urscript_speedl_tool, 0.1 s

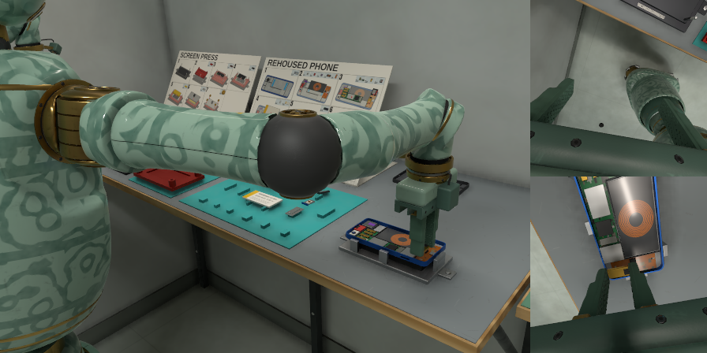R 231 409 661, 0 100 -1, 71 1 70, 26. L -599 251 1197, 0 100 0, 82 0 -57, 110. Base. Camera 463, -3 38 92, 100 7 0

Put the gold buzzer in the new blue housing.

speedl(in_tool([0.003, 0.003, 0.012, 0.01, 0.00, -0.05]), a=5) # right
rq_move(201) # right
speedl(in_tool([0.000, 0.000, 0.000, 0.00, 0.00, 0.00]), a=5) # left
rq_move(0) # left
set_base([0.000, 0.000, 0.00])
